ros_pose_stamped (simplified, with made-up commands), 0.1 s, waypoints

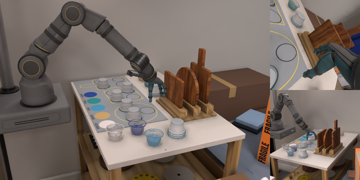R 561 -99 99, 4 -8 -100, 92 39 1, 67, tips 12 -1 105, 20 79 106, 5 80 106. Base. Camera 53 -1148 616, 33 86 -38, 93 -36 0
pose: {position: {x: 0.5610, y: -0.0994, z: 0.0986}, orientation: {x: 0.553, y: 0.832, z: -0.022, w: 0.038}}
gripper: {position: 0.0674}
thumb: {thumb_x: 0.0124, thumb_y: -0.0006, thumb_z: 0.1048}
index: {index_x: 0.0200, index_y: 0.0790, index_z: 0.1058}
middle: {middle_x: 0.0054, middle_y: 0.0797, middle_z: 0.1055}
base: {forward: 0.0000, left: 0.0000, turn_left: 0.000}

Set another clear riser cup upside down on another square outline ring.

pose: {position: {x: 0.5667, y: -0.1785, z: 0.0966}, orientation: {x: 0.552, y: 0.833, z: -0.022, w: 0.037}}
gripper: {position: 0.0664}
thumb: {thumb_x: 0.0125, thumb_y: -0.0005, thumb_z: 0.1048}
index: {index_x: 0.0200, index_y: 0.0789, index_z: 0.1058}
middle: {middle_x: 0.0054, middle_y: 0.0796, middle_z: 0.1055}
base: {forward: 0.0006, left: 0.0006, turn_left: -0.001}
